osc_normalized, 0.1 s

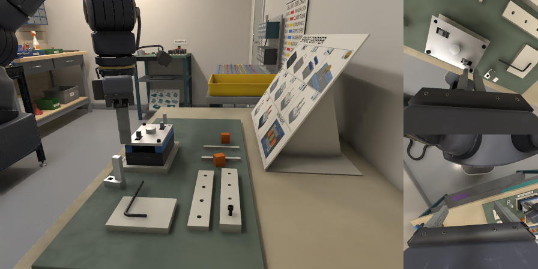R 273 -121 320, 0 0 -100, 0 100 0, 110. L 399 199 83, 0 0 -100, 55 -83 0, 12. Base. Camera 693 -208 266, -29 89 -36, 95 31 -1

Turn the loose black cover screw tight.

[0.000, -0.002, 0.000, 0.000, 0.000, 0.000, -1.00, 0.006, -0.006, 0.000, 0.007, 0.000, 0.354, 0.78, 0.000, 0.000, 0.000]
